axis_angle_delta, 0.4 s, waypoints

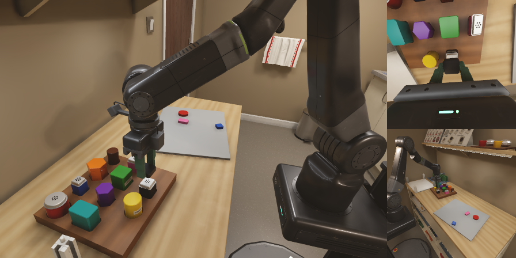R 563 131 121, 0 0 -100, -15 -99 0, 38. Camera 384 537 497, 13 -86 -50, -98 -20 8

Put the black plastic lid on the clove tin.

position: 0.0 -0.2 -0.1; gripper: 2.7
